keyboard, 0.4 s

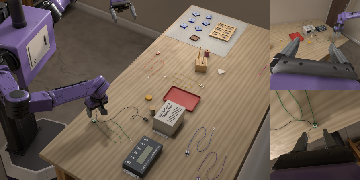R -143 1195 1099, -14 97 18, -81 0 -58, 50. L -14 964 1554, 31 29 -90, -95 3 -31, 94. Base. Camera 1275, 3 69 72, 100 -4 0

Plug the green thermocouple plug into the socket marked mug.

R> a2 f38 w1 e1 x34
